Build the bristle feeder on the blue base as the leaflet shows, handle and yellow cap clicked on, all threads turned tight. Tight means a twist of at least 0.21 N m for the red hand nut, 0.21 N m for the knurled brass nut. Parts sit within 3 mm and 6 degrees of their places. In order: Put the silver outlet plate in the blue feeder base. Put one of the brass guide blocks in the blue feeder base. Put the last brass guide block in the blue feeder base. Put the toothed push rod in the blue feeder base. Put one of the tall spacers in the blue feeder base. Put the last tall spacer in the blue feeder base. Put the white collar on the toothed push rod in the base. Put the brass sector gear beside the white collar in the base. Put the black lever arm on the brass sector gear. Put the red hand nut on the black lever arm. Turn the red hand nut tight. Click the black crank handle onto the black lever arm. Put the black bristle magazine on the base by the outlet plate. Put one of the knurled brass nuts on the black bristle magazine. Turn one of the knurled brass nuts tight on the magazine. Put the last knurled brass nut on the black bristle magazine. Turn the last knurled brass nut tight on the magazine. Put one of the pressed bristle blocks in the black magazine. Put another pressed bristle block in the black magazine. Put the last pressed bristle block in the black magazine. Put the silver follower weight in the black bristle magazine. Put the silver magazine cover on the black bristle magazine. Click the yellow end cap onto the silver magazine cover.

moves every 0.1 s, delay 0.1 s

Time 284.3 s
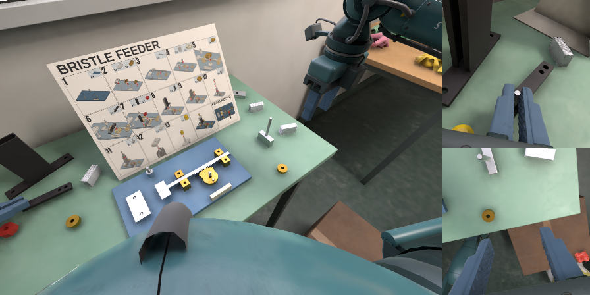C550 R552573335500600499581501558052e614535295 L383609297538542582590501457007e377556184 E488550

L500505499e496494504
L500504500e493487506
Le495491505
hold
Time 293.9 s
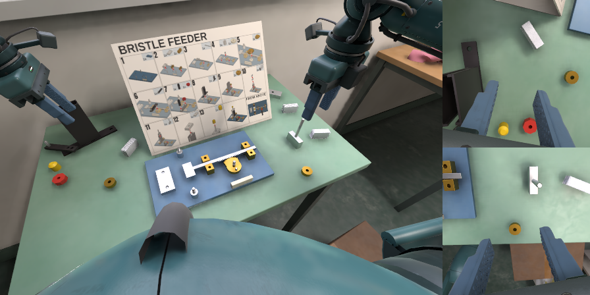C550 R552573334499600499581501558052e615535295 L408577338523597510539500408040e376527260 E488550

hold
hold
hold
hold
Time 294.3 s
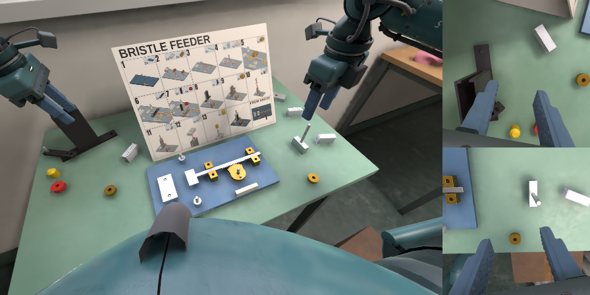C550 R552572335500600499581501558052e614535295 L408577338523597510539500408040e375527260 E488550

hold
hold
L498489499
L494480498500502500500
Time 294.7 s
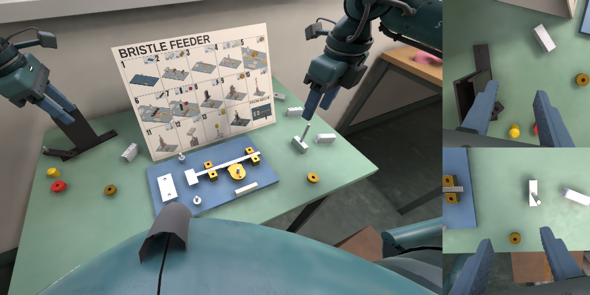C550 R552573334500600499581501558052e614535295 L408577338523597510539500408040e376527260 E488550

L483482495500504500500
L471495492500507500500
L460510489500509500500
L455522487500511500500
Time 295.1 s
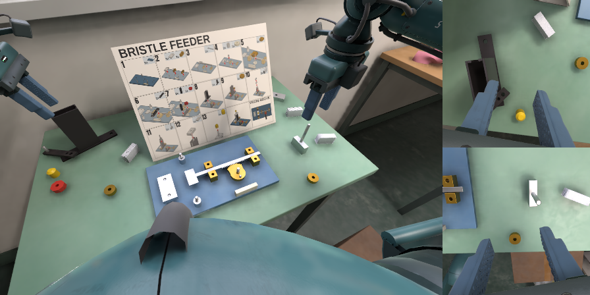C550 R552573334499600499581501558052e614535295 L399572335524597508532500405040e374526258 E488550

L453529486500512500500
L455532488500514500500
L463536494500516500500
L473540501500518500500
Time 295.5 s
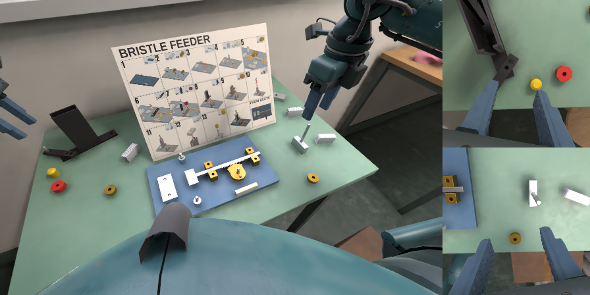C550 R552573334499600499581501558052e614535295 L380584330525597504514500401040e371532253 E488550

L489543509500519500500
L501542515500519501500e514512528
L507536516500516501500e517512528
L507528512500511500500
